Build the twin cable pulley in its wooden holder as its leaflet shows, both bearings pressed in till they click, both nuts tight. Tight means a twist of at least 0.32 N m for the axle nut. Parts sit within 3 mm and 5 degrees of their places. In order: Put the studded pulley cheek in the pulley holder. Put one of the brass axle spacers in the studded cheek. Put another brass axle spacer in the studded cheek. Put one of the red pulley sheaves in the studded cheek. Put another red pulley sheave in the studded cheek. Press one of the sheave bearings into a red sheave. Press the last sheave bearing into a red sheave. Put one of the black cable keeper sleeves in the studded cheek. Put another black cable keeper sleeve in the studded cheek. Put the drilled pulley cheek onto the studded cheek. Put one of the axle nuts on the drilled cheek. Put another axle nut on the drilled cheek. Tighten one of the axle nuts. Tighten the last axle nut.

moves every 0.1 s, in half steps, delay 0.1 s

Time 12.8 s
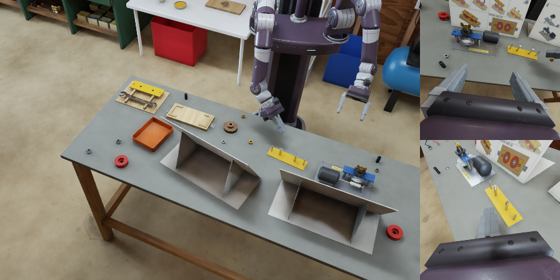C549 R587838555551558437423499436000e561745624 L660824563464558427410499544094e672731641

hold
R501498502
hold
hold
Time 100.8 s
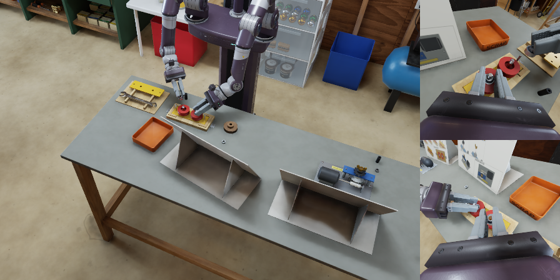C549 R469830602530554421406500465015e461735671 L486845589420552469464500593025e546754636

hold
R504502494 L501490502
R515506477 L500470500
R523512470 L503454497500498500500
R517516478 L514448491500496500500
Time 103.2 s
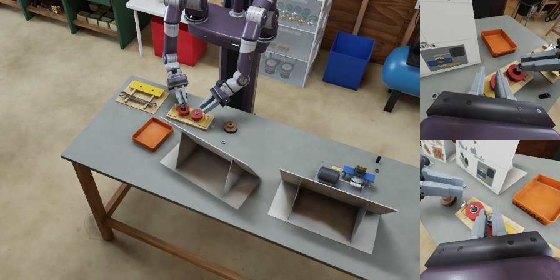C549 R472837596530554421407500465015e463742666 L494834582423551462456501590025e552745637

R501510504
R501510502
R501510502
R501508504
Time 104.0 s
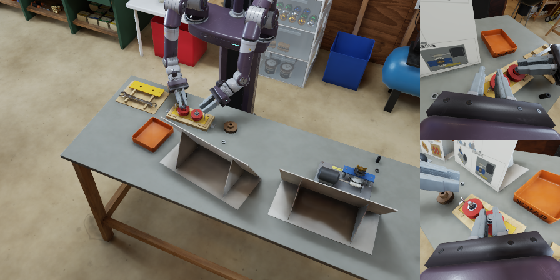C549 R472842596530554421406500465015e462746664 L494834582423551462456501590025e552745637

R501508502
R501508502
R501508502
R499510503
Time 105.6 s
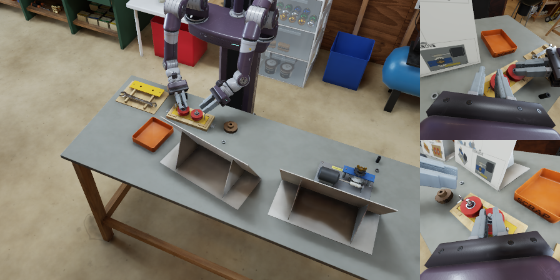C549 R472845596531551420407500464015e462750663 L494834582423551462456501590025e552745637

hold
L501498502
hold
R501498504 L505498502
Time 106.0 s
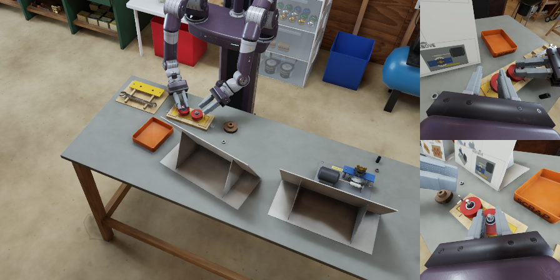C549 R472845595531551420407500464025e461750663 L494834582423552462456501590036e552745637

R501474502 L528498496500494500500
R496450506 L558500489500486500500
R479444523503504501500 L587498482500478500500
R457456544503510501500 L609500477500474500500
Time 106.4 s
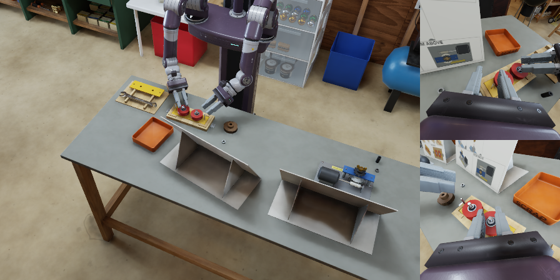C549 R471840596531551420407500464025e462746665 L500835580425552458452500588036e555744637

R435476566503514501500 L620500473500472500500
R419494580504518500500 L624502472502470499500
R411502586504520500500 L626502471501468497500
R410504588504520500500 L626502471501468497500
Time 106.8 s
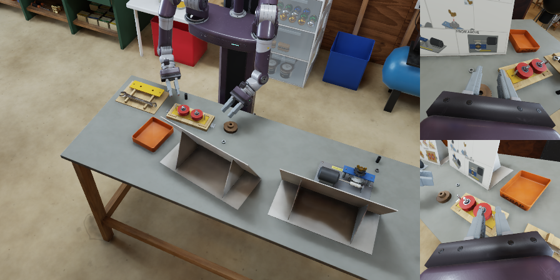C549 R458834609522554418404500474025e456738674 L525835575434552445435499576036e566743638

R410504590504520500500 L629500472501468497500
R411504592504518500500 L631500473500468500500
R412504589504518500500e471498537 L629502474500468500500e553496488
R412502589506520500500e468498568 L631502473501468497500
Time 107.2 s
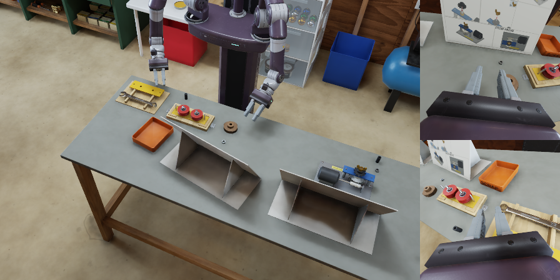C549 R440835627511556418401500487025e445736687 L551835569449552432420499560036e577742639

R418502583504518500500 L629502472501468497500
R425502578504516500500 L631500473501468497500
R437502565504514500500 L634498474501468497500
R449502552504512500500 L634500474502468499500
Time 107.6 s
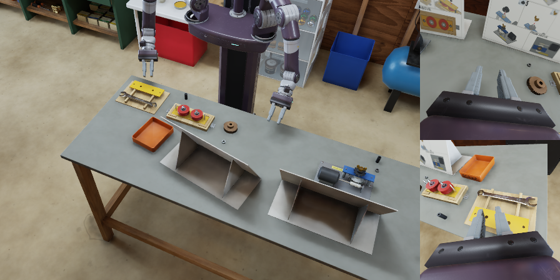C549 R422836644501558419400501500025e438736700 L579836564465553423409499541036e587743637

R463502538503510501500 L632500475500468500500
R473500525 L627500475499468498500
R486498514501504502500 L622500477501470497500
L612498480502472499500
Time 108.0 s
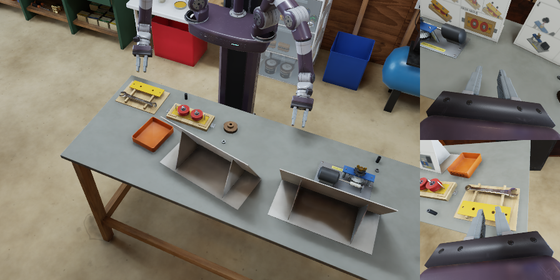C549 R414836653495560420400500506025e435736706 L606836558483553417402499520036e597746637

L597498484502476499500
R501500502 L577498488501480497500
L554498490499486498500
L536498495499490498500
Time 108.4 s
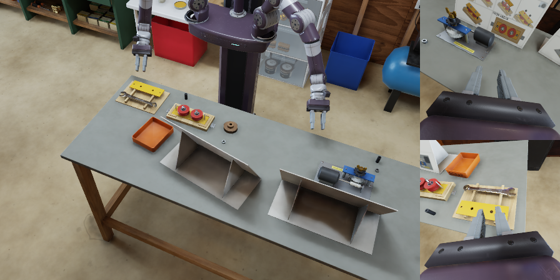C549 R413836653494560420400500507025e435736706 L627836555497555416400499503036e604749636

L518498497
L506498500
L501496502500498500500
hold
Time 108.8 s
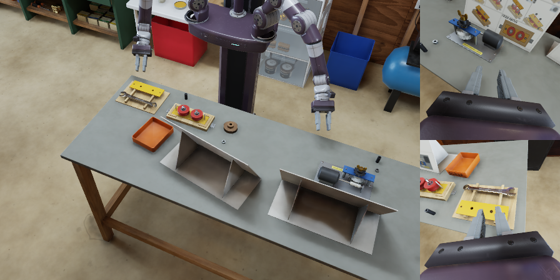C549 R413836653494560420400500508025e435736706 L632836554501554416400500499036e605750635

hold
hold
L500500500
hold
R499500503
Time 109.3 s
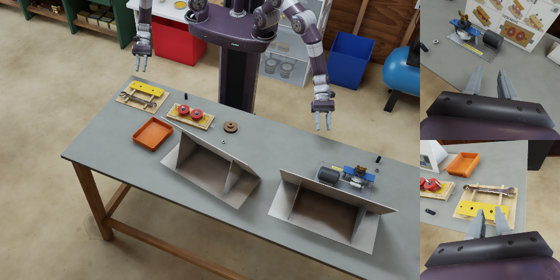C549 R413836653494560420400500508025e435736706 L632836554501555416400500498036e605750635

hold
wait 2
B499503500
B496511500
B491523500
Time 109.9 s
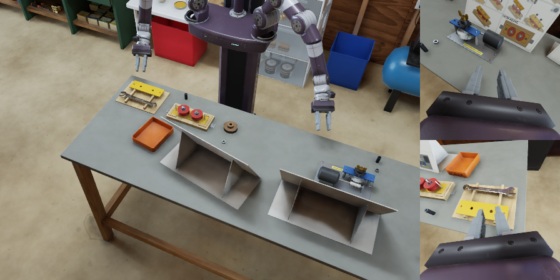C549 R413836653494560420400500507025e435736706 L632836553502555416400500498036e605750635

R507494502 B486535500
B482545500
B479553500
B478558500
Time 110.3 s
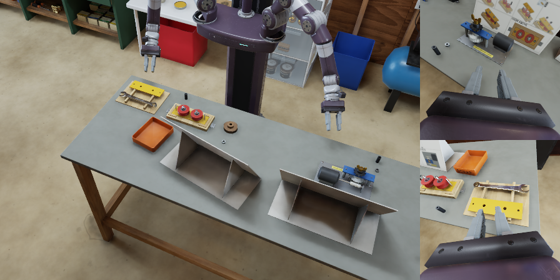C549 R428836653494560420400500507025e451736705 L646836553502555416400500498036e620750635

B477560500
L498498501 B477558501
B479554501
B481548500
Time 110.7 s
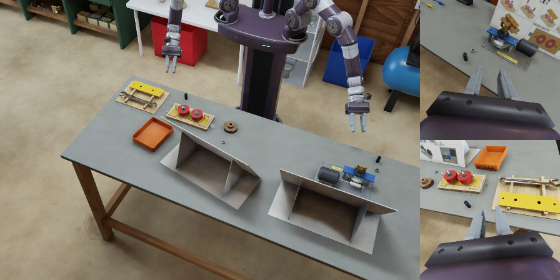C549 R459836651494560420400499507025e483736704 L677836551502555416400500498036e653750633

B484540500
B489528500
B494516500
hold
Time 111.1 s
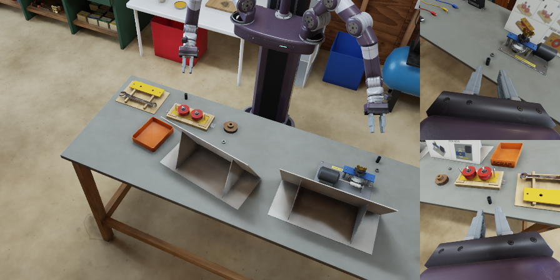C549 R475836650494560420400499507025e496736703 L693836551501554416400499498036e665749633

hold
hold
hold
hold
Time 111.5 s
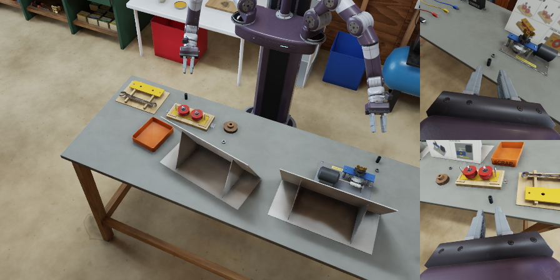C549 R474836650494560420400500507025e497736703 L693836551502554416400500498036e667749632

hold
hold
hold
L497510475
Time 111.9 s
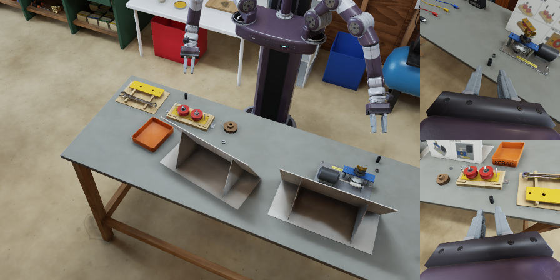C549 R475836650494560420400500507025e497736703 L694836551502555416400500498036e667750632

L498522445
L498534423
L497538415
L497540426
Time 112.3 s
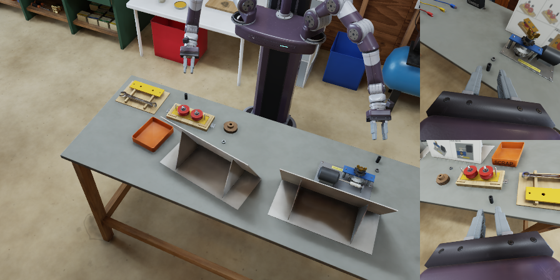C549 R475836650494560420400500507025e497736703 L694841541501555416400500498036e667757626

L498538449
L499532470
L501524487497500499500
L500516494
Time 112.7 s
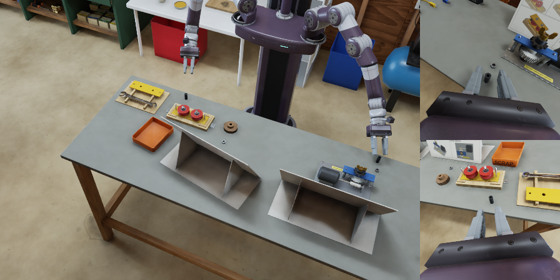C549 R475836650494560420400500507025e497736703 L693850528501555416400500498036e667769619

L499512496
L499504498500500500500
hold
hold
